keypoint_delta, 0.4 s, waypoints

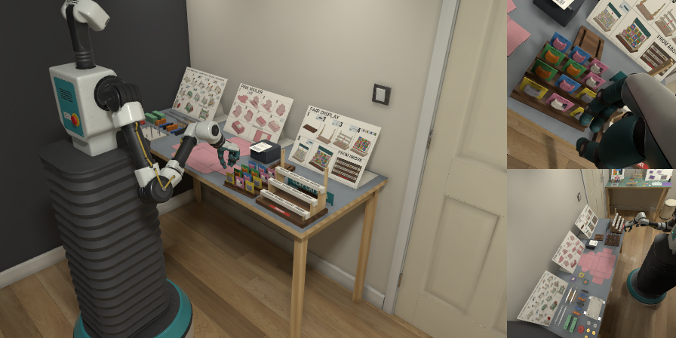R -110 822 1592, 0 100 3, 72 -2 70, 13, tips 15 33 124, 23 61 125, 6 61 125, -10 40 66, -21 39 60. Base. Camera 1798, 0 47 88, 100 0 0

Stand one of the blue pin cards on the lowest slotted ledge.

R586574605484498518486496529t500500500i500500500m500500500r500500500l500500500
